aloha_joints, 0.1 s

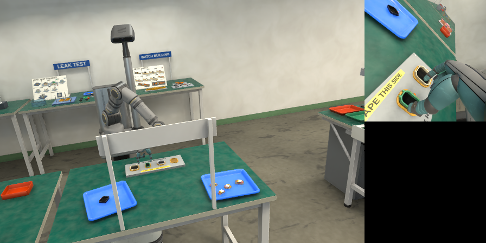R joints -24 35 20 105 140 -76 -22, 379 157 52, 4 -2 -100, -4 -100 1, 36, tips 13 6 104, 13 72 105, 6 36 60. Torso joints 576. Base. Camera 1790 105 777, -92 19 -34, 23 97 -9
[-0.415, 0.612, 0.357, 1.834, 2.451, -1.323, -0.376, 0.45, 0.013, 0.006, 0.104, 0.013, 0.072, 0.105, 0.006, 0.036, 0.060, 0.576, 0.000, 0.000, 0.000]

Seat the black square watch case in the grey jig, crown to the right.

[-0.324, 0.611, 0.285, 1.784, 2.405, -1.292, -0.401, 0.44, 0.013, 0.007, 0.104, 0.013, 0.073, 0.105, 0.006, 0.036, 0.062, 0.576, 0.000, 0.000, 0.000]
